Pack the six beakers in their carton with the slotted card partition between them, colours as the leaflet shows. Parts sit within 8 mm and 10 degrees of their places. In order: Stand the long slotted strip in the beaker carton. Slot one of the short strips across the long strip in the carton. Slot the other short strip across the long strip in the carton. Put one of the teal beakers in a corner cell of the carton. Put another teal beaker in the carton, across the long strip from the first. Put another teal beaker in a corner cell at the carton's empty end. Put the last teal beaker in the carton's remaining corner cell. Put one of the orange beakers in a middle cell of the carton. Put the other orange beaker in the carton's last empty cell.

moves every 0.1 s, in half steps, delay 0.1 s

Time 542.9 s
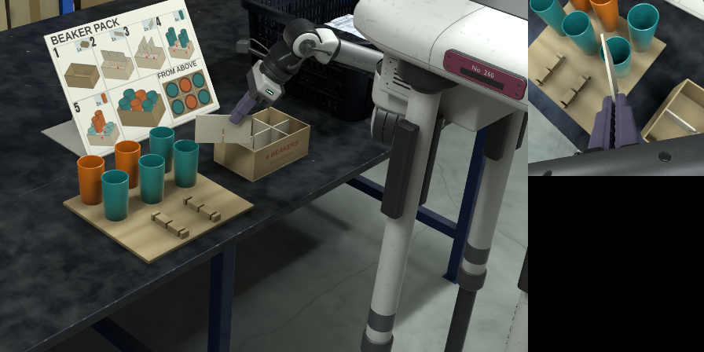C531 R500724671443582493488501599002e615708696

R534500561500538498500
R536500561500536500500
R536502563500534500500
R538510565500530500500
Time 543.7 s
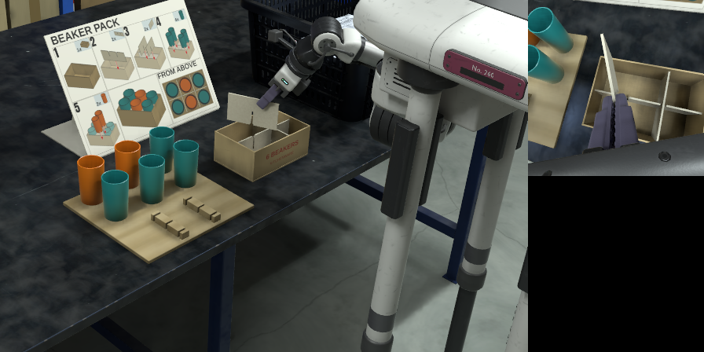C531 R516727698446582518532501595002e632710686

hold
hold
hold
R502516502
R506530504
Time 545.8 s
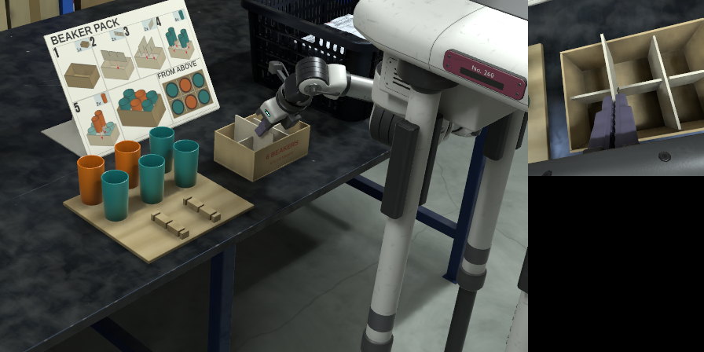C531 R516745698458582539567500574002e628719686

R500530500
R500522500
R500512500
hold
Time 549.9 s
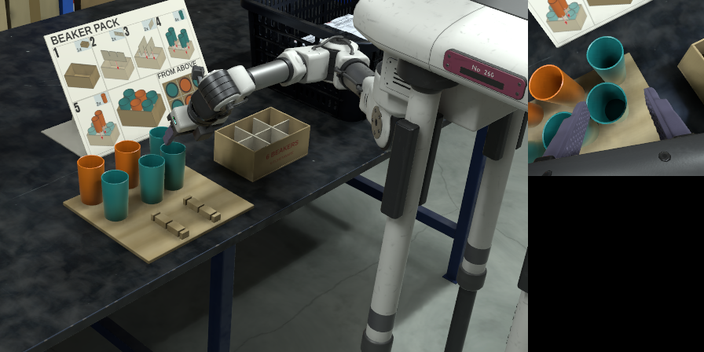C531 R474734668466577554584500554063e554697701

R488500494500536500500e443460480
R488502494500536500500e445464480
R488504496500534500500
R490520502500526500500
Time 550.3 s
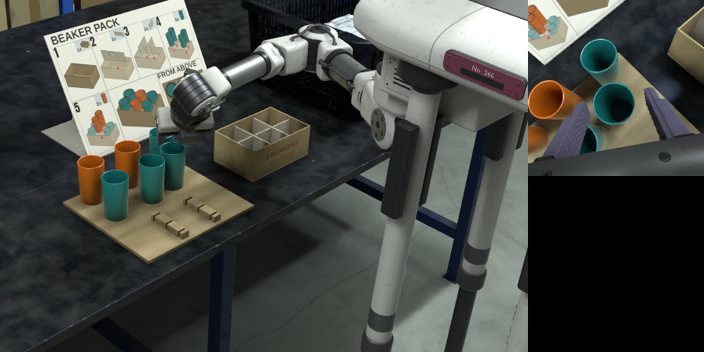C531 R471735666483577562596500527063e542689696

R492538506500518500496
R494540512500510500500
R496534510500502500496
R500520506500500500495
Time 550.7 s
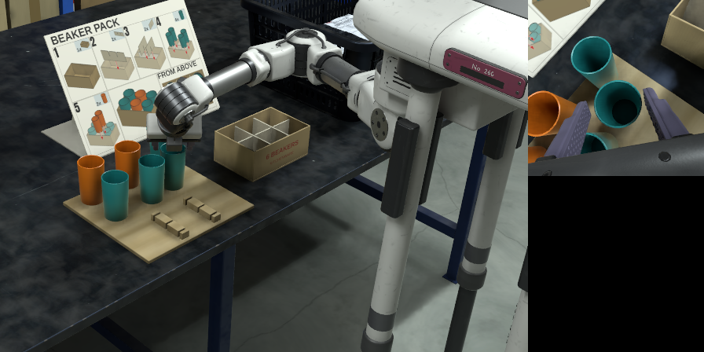C531 R469740667492577563599500512061e537692694

Re496406494
hold
R500494500500500500496
hold
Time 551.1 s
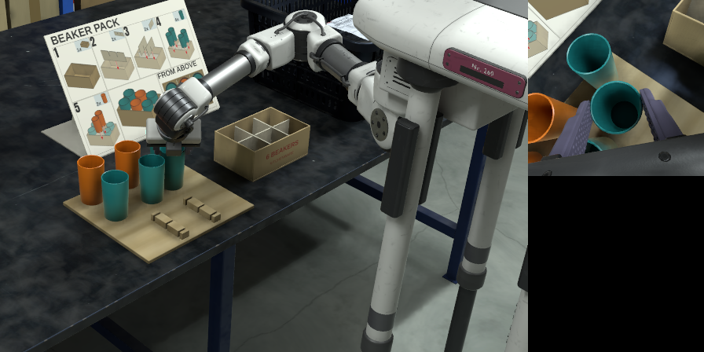C531 R469743669493576564599500512054e536680693

R500502502498500500496
R500502500500500500505
hold
hold
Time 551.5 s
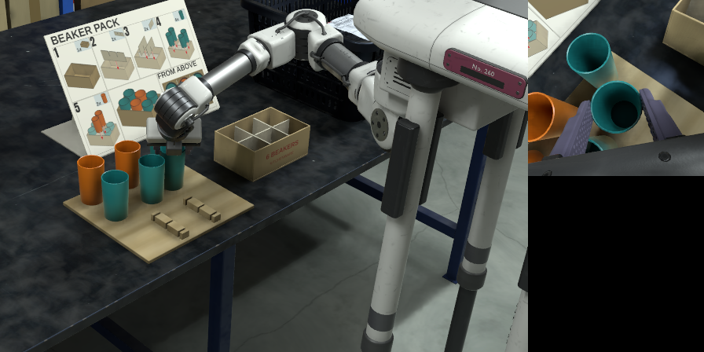C531 R469743668492577564599500512053e537681693

hold
R500480502e504470498
R502456502e506440494
R508428508500498500500e520406491
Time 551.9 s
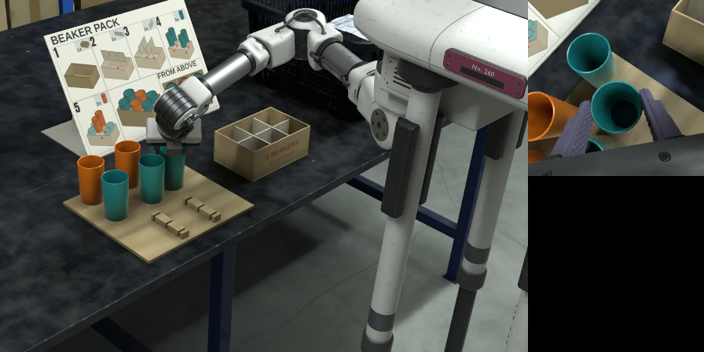C531 R469742668493577564599500512053e537678693

R516414516500496500500e540408499
R533422535500494500500e566432512
R550442555500490500500e593458525
R562466566500488500500e609482533
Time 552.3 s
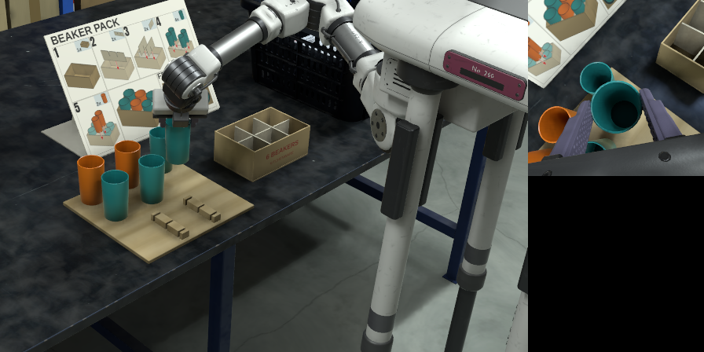C531 R473726672491577563599500515053e545661693

R568484572500488500500e615506533
R568496574500488500500e621512529
R568500574502486498500
R568500572502486498500
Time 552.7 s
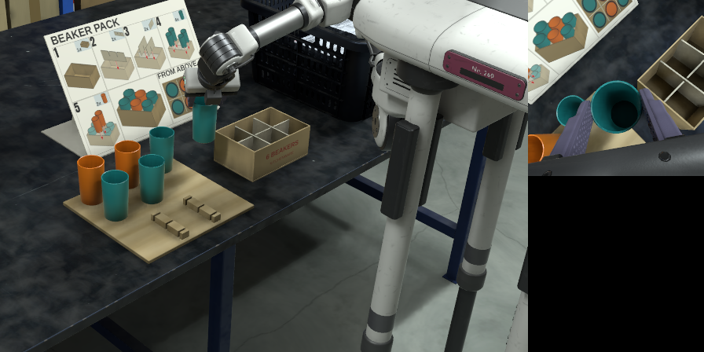C531 R485721685486577562597500523053e570660700

R570500572502486500500
R570500574500488500500
R570500574500488500500
R568498574500486500500
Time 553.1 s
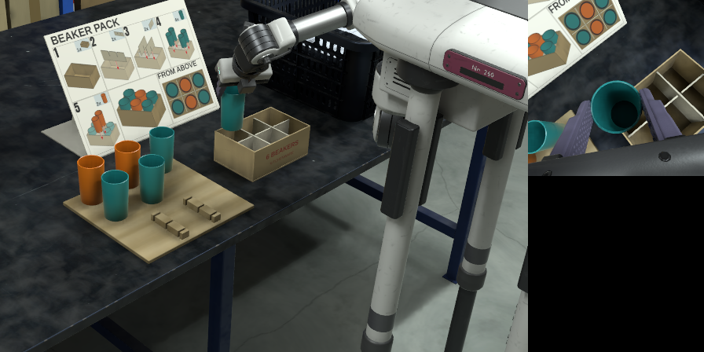C531 R501721703479577560594499534053e597661700

R568498572502486500500
R564500566502488500500
R556500558500490500500
R541500545500492500500
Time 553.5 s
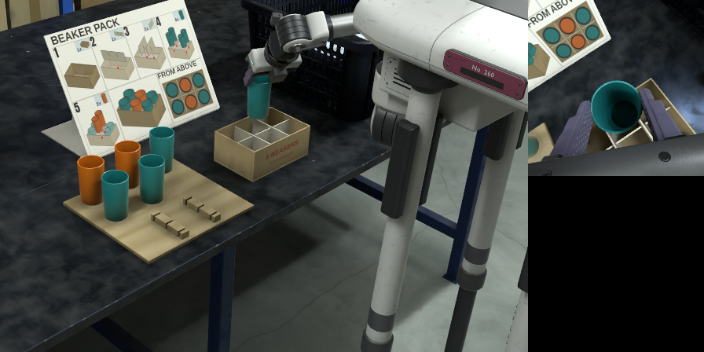C531 R516721718473577558590500543053e621665692

R529500531500494500500
R514500514
R504500504
hold
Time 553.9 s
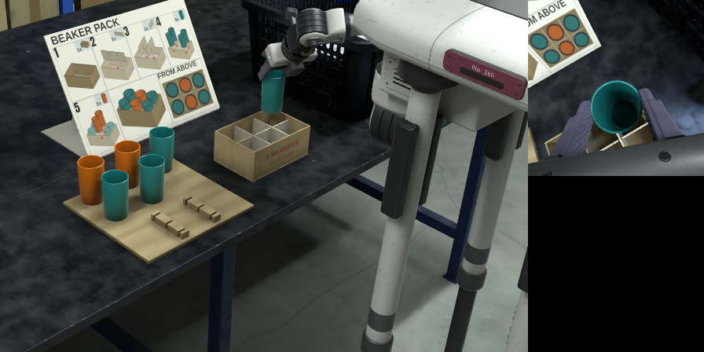C531 R522721725470577557588500547053e630667688

hold
R502522500e504504500
R502546500498498502500
R500562500
R500570500
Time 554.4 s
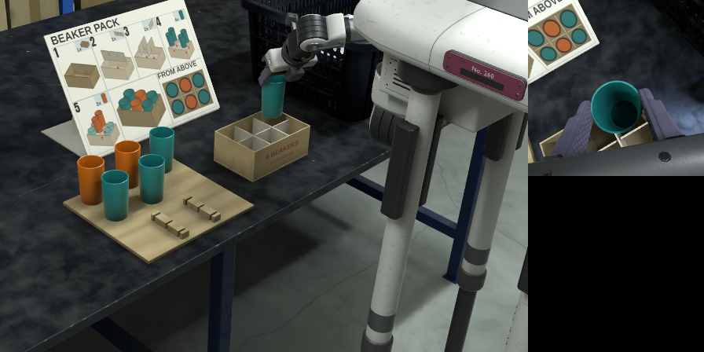C531 R522726725469577556588500547053e630669688

R500570500
R500562500
R500544500
R500528500
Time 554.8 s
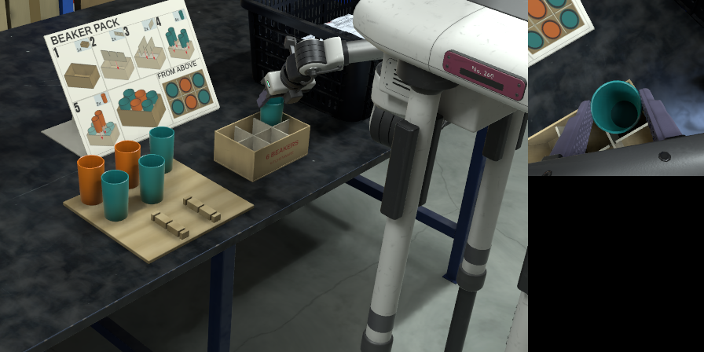C531 R522740725469577556588501548053e629679690

R500514500
R500506500500500500510
hold
hold
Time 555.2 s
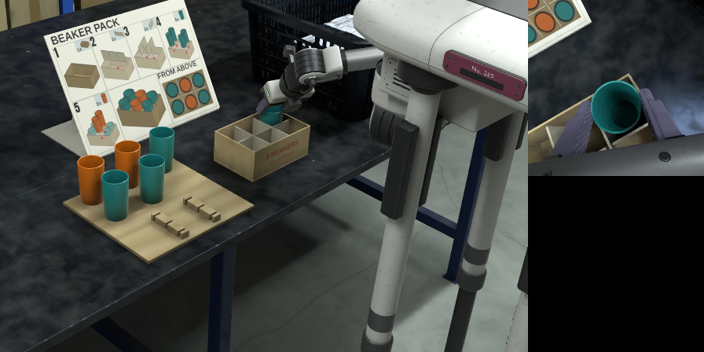C531 R522744725469577556588501548053e629681691

hold
hold
hold
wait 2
R500478500e498480498
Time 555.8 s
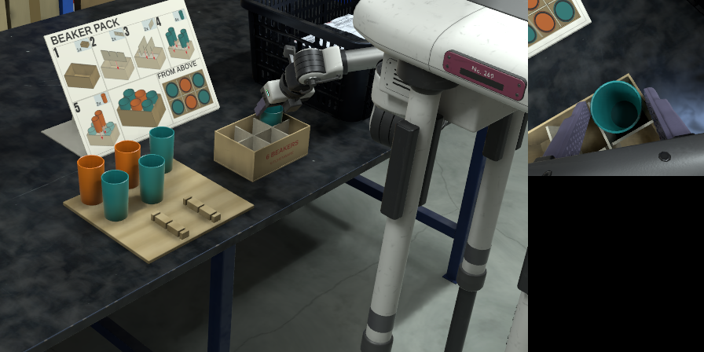C531 R522744725469577556588501548063e629682691

R498456496e500464496
R482440485500494500500
R459440471500488500500
R437458456500482500500
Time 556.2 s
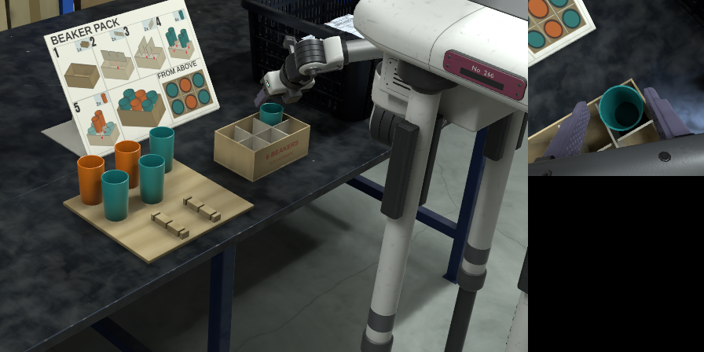C531 R521736723468577556587501549063e629676690

R422482444500478500500
R414494438500476500500e431492532
R414494438500476500503
R416494438500476500500
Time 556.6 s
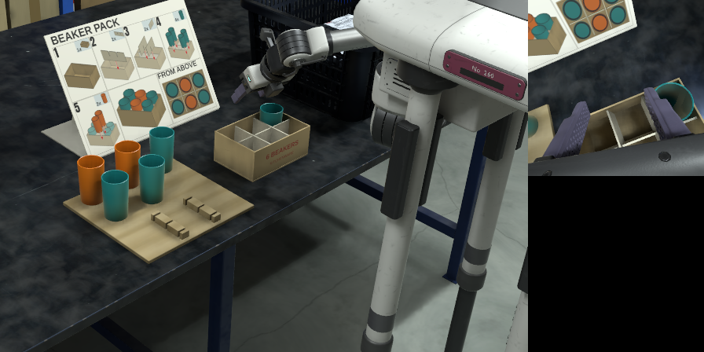C531 R505730713460577550579501562063e617672696

R416494436500476500500
R416496436500476500500
R416496436500476500504e420498518
R416494438500476500500e416494512
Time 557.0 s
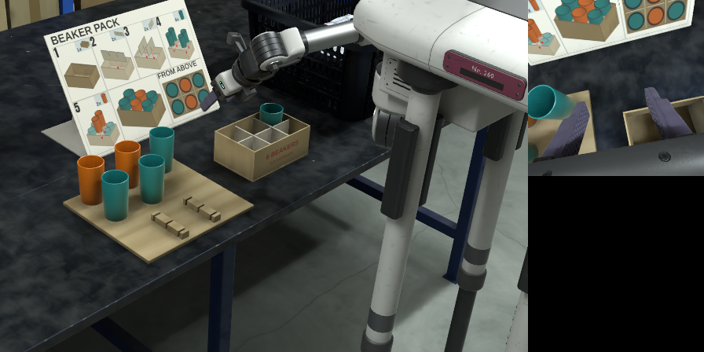C531 R488729699452577542567500574066e601672701

R416496438500476500500e414496508
R426506444500480500500
R441520454500484500500
R459528471
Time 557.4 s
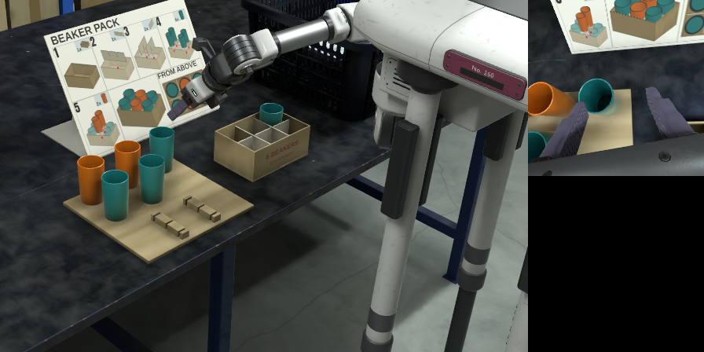C531 R470729686446577534554500584067e583672703

R478526485
R492516492
hold
R500500500500498500500
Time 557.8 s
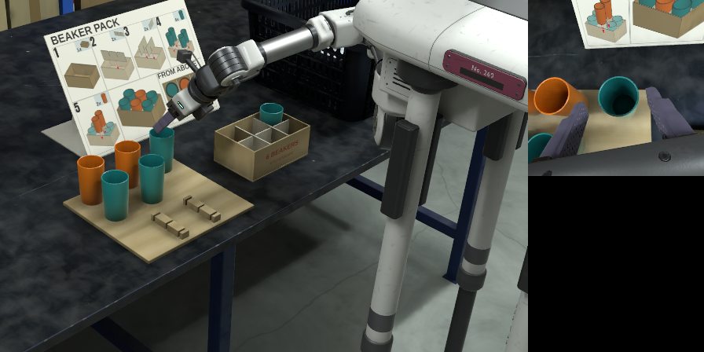C531 R464734682445577532551500586067e576675704

R500500500
hold
R500502502500500500496
R494510506
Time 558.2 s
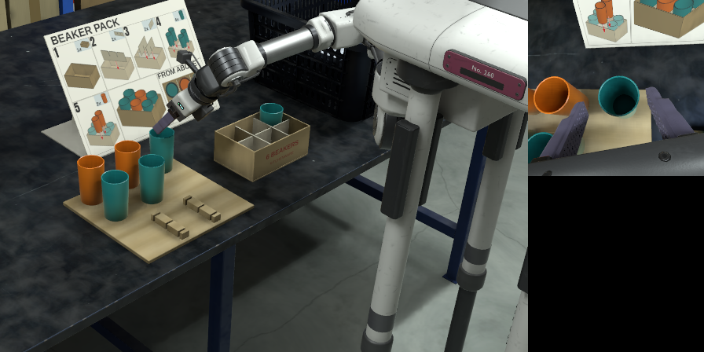C531 R464734682445577532550500587067e576675704

R486522510
R482532512
R484536510500500500496
R488532508
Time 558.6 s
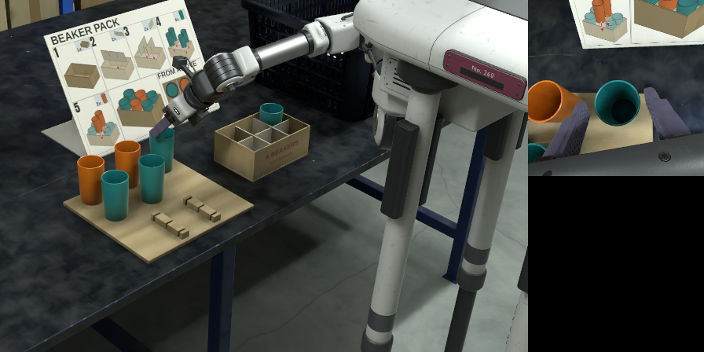C531 R462739684445577532550500587059e574678704

R492522506500500500496
R496512502
hold
hold
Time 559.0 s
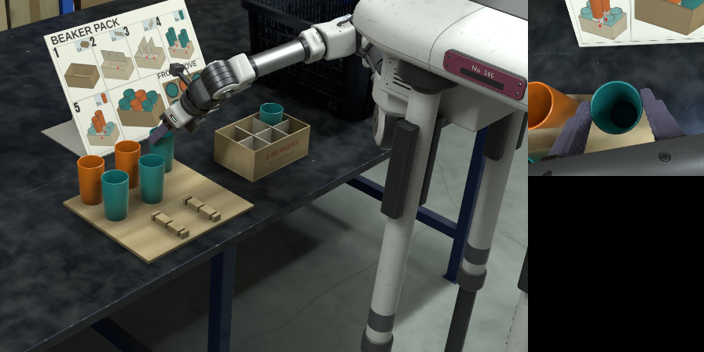C531 R460743685445577532550500587056e573682704

R500500500500500500496
hold
R500500500500500500496
R500500500500500500505
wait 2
R500478500
R502454500e508466498
R510426504500504500500
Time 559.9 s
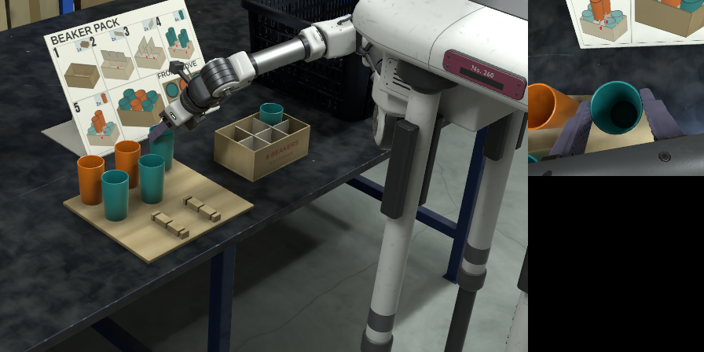C531 R460740685445577532550500587055e573681704

R520412507500506500500
R540414517500510500500
R561428524500514500500
R579450532500518500500
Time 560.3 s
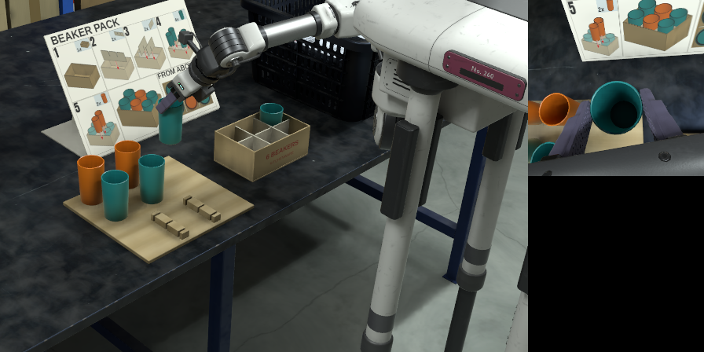C531 R467723688447577535555500584055e578671703

R589472538500522500500e584474488
R595488541500524500500
R597496541500524500500
R599500539500524498500
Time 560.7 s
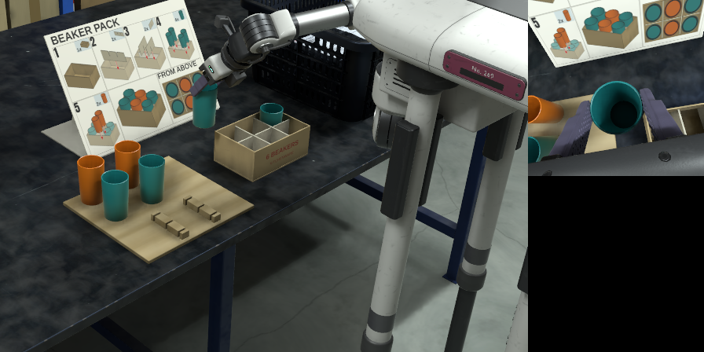C531 R483718694452577542566500575055e596665701

R599502539500524498500
R597502539500524500500
R597502539500522500500
R599500541500522498500e585496456
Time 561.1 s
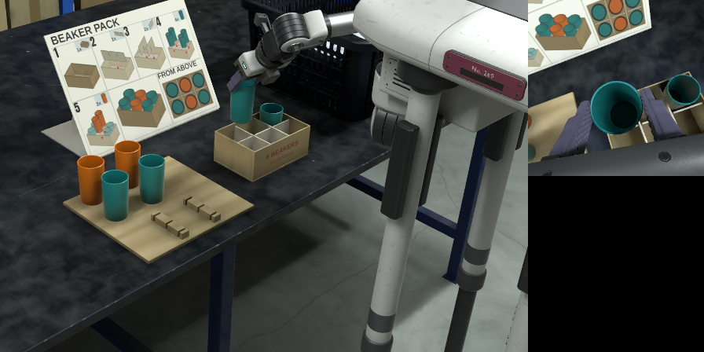C531 R504718703460577549578500563055e615666695

R599500539500524498500
R591500535500522500500
R577502530500518500500
R559500524500514498500
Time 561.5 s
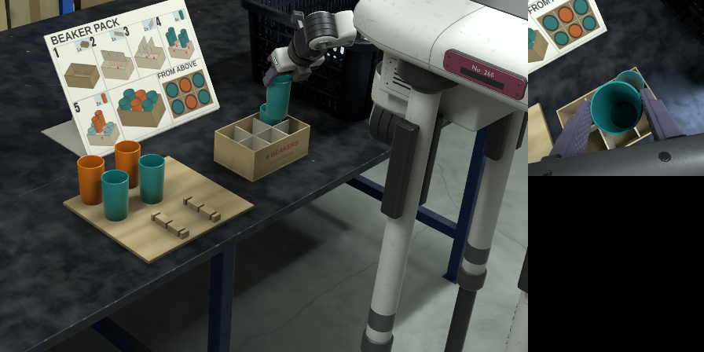C531 R527718711469577556588500548055e633666685

R538500515500510498500
R520500507500506500500
hold
hold
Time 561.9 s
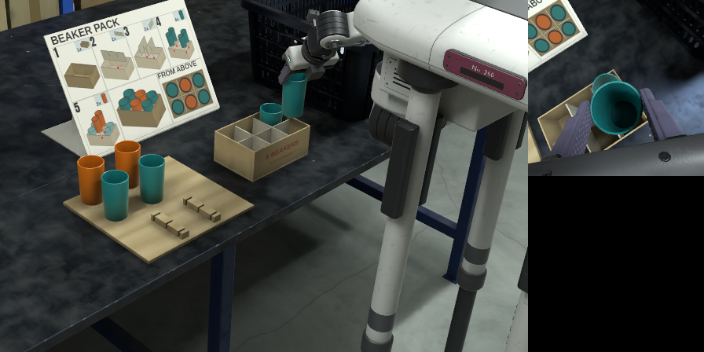C531 R534718714473577558591500542055e640667680

hold
R500518500
R500540500500498502500
R500554500
R500560500
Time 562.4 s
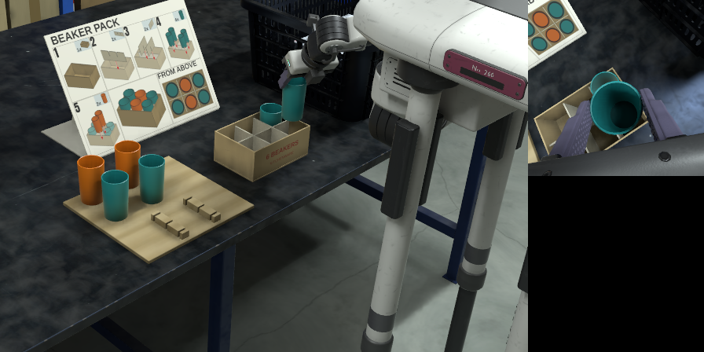C531 R534722714473577557590500543055e640669680

R500566500e494530510
R500568500
R500560500
R500550500
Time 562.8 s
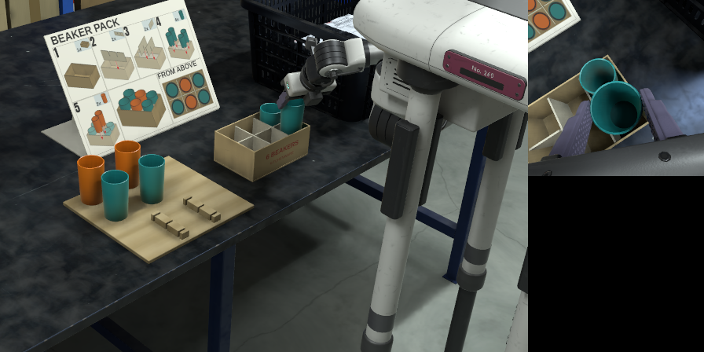C531 R534735714472577557590501543055e640677682

R500536500
R500524500
R500512500
R500506500500500500510
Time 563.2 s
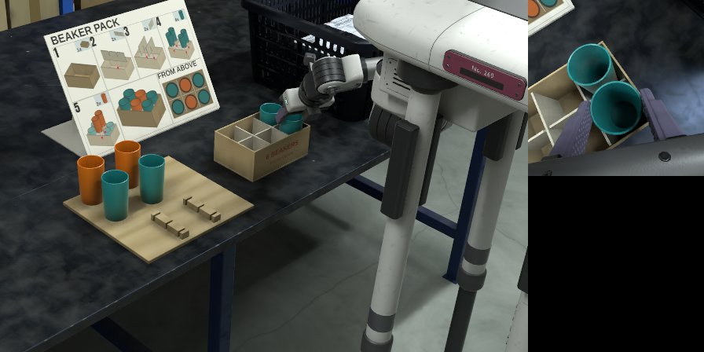C531 R534744714472577557590501543055e639683684

R500500500500500500508
hold
hold
hold
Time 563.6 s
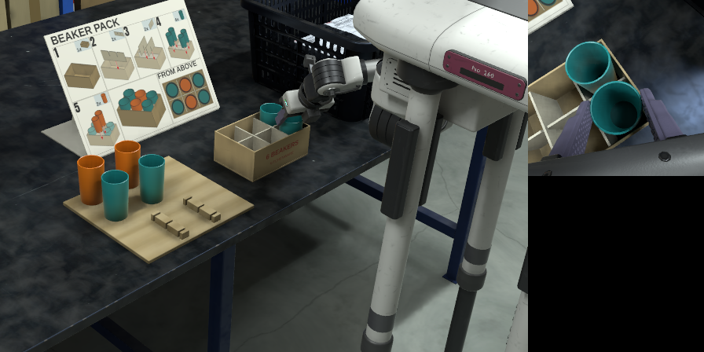C531 R534744714472577557590501543055e639683684

hold
hold
hold
R496478506
R490456510
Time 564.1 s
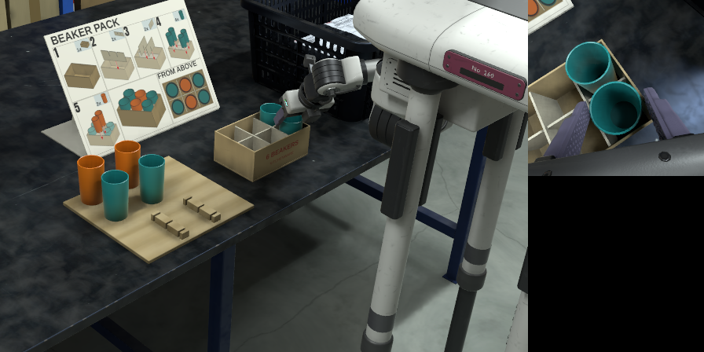C531 R534744714472577557590501543063e639683684

R472444499500494500500e478460511
R451444481500486500500e467462519
R431458464500480500500e451474531
R419476450500476500503e439488540
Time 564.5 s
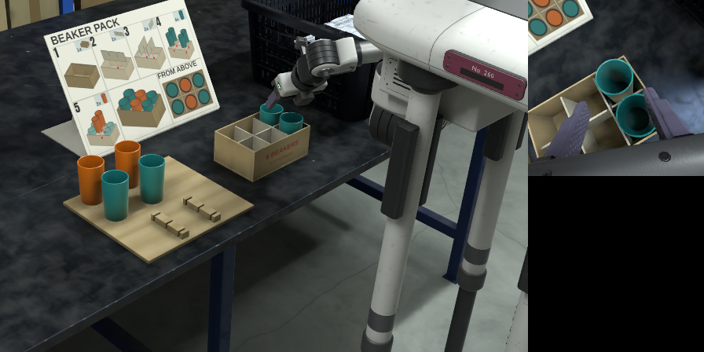C531 R528734714470577556588501547063e635676686

R412490440500472500500e433494542
R412496434500472500500e423494540
R414496428500472500500
R418496424500472500500
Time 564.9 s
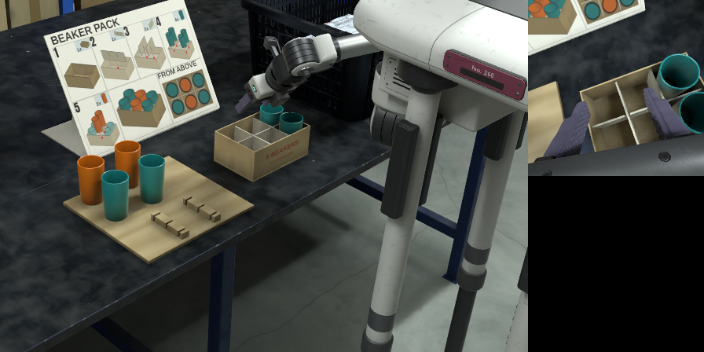C531 R508730700459577548576500565066e621674694

R424496420500472500500
R428496418500472500500
R432496414500472502500e416494518
R436496414500472502500
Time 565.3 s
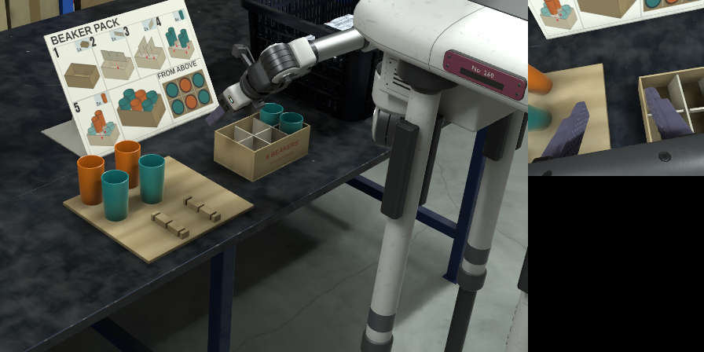C531 R492729683450577539561500579066e603674701

R440494414500472500500
R442494416500474500500
R438498420500474500500
R434502428500474500500
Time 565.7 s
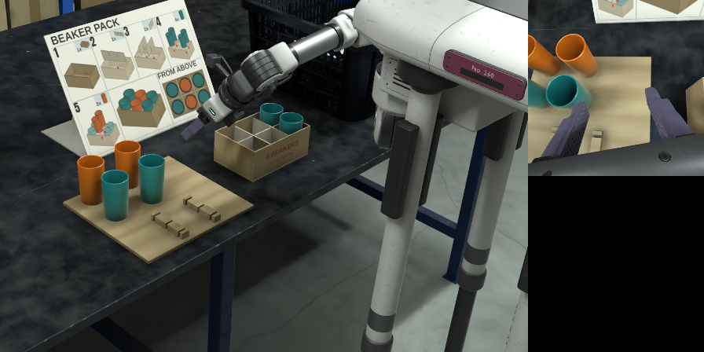C531 R480728667444577530546500589066e585673704

R438510438498478500500
R447516447498482500500e434508494
R463524463
R479526479500496500500
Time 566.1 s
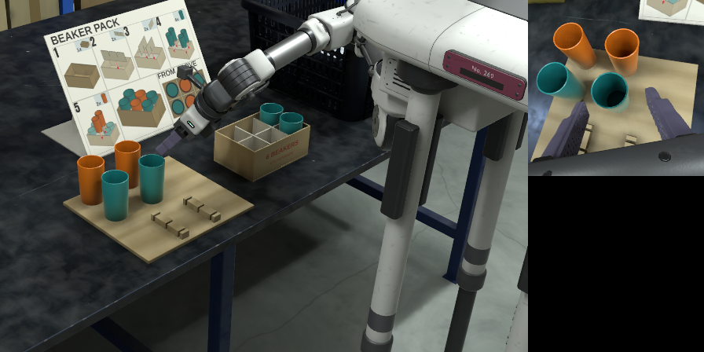C531 R467730653440577520531500595066e568674703

R490518492
hold
hold
hold
hold
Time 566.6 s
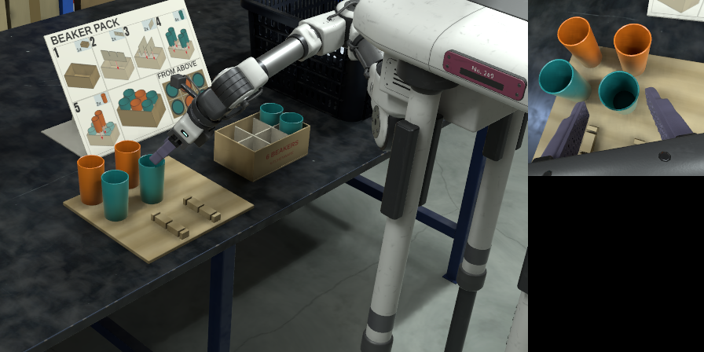C531 R464734650440577519530500595066e563676702

R490508506500500502497
R478520511
R472532513
R474536511
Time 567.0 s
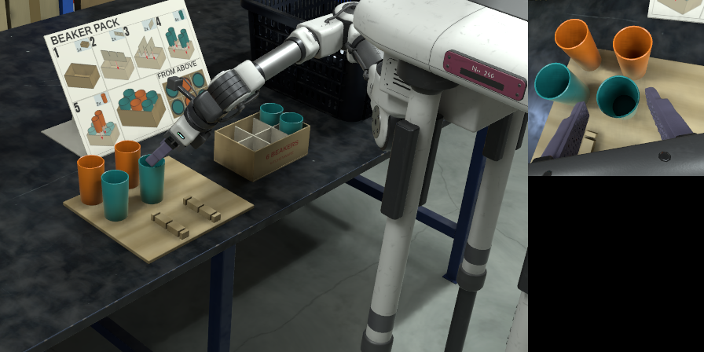C531 R461737652439577519530500595066e562678703

R482532506
R490524504500500500496
R494514502
R498504500500500500496
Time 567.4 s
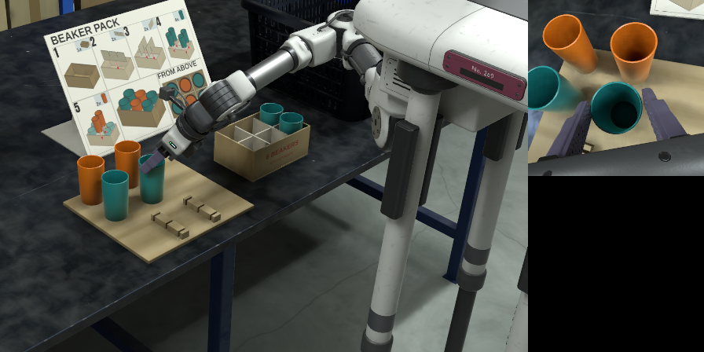C531 R458743653439577519530500595059e560683702

hold
R500500500500500500496
R500500500
R500500500500500500496
R500500500500500500505
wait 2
R500474500
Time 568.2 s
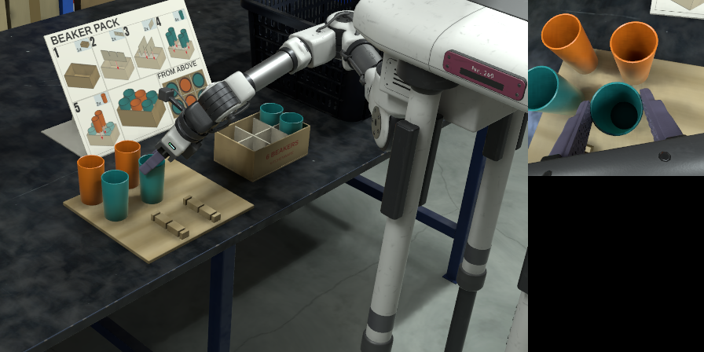C531 R458743653439577519530500595054e559683702

R502446502e510460500
R510420510500502500500
R521406521500506500500
R537412543500514500500
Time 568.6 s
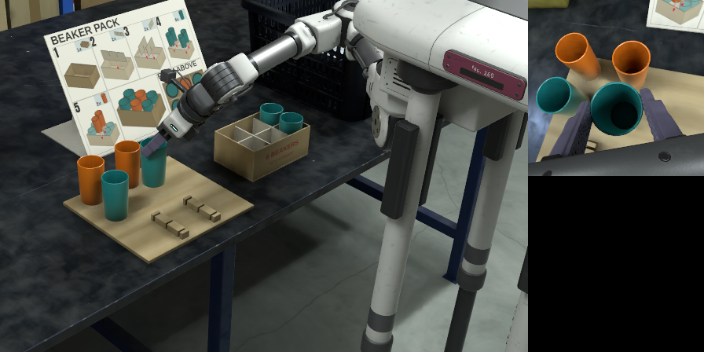C531 R459731654439577519531500595054e562676702

R552430563500520500500
R564458576500522500500
R570480584500524500500e592482497
R574494586500528500500e594490495
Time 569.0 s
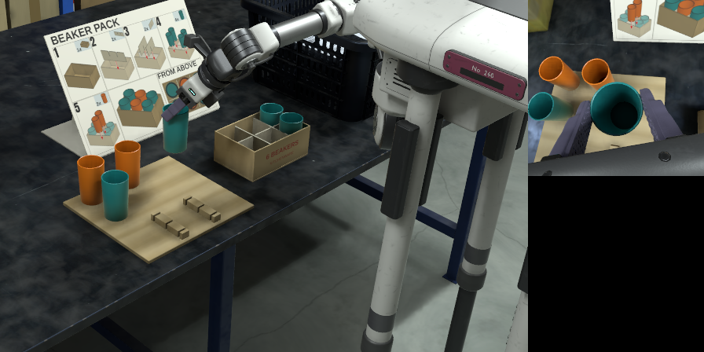C531 R471718668442577528544501590054e577669703

R576498588502528500500
R576502588502528498500
R576502588500528498500
R570500580500526500500
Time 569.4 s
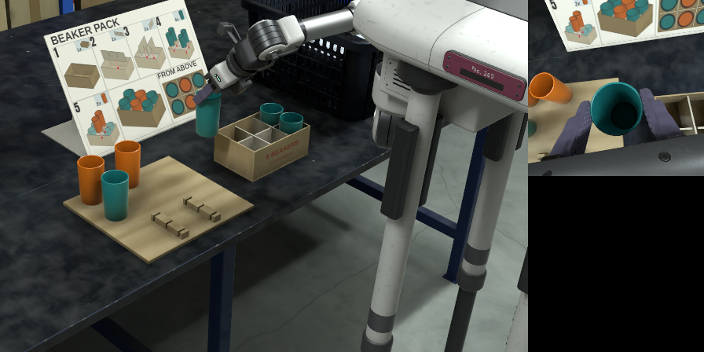C531 R487718687450577539561500579054e597668701

R564500570500522500500
R548500555500516500500
R531500537500512500500
R514500518
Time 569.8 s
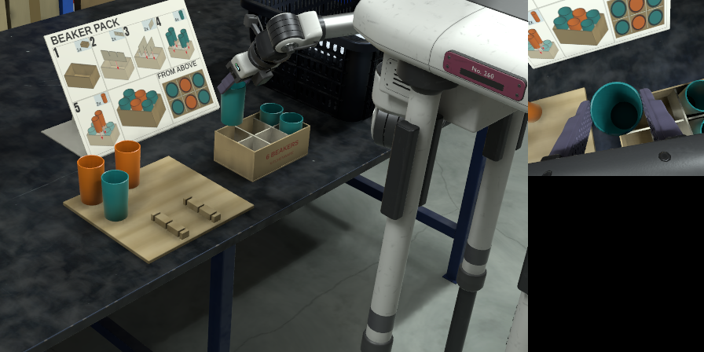C531 R499718700456577546572500569054e612670697

R506500506
hold
hold
R498520500
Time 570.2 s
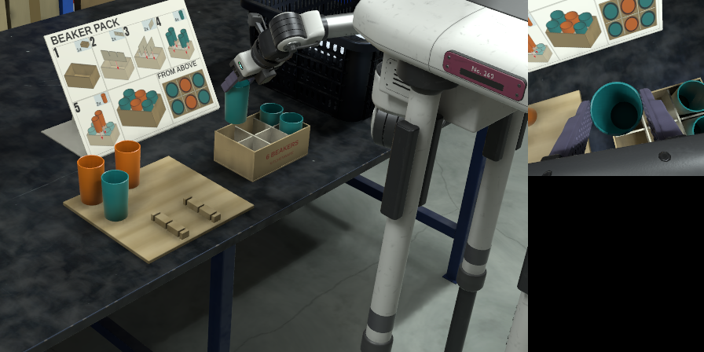C531 R501718702457577547573500568054e614670697

R498540500498498500500
R500554500
R500560500e500528506
R500566500e494530506
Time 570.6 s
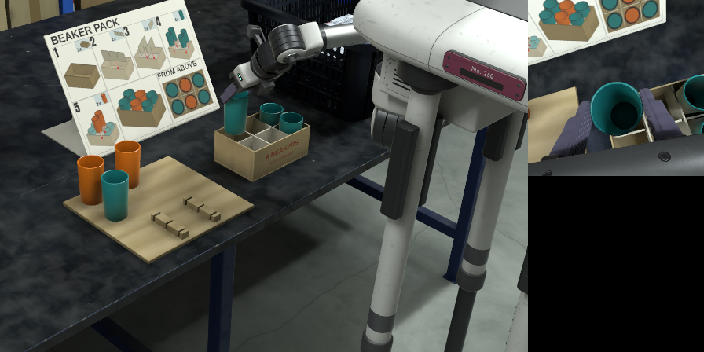C531 R501726702456577546573501569054e614674698

R500568500e494536506
R500560500e496538506
R502550500e498530504
R502536500
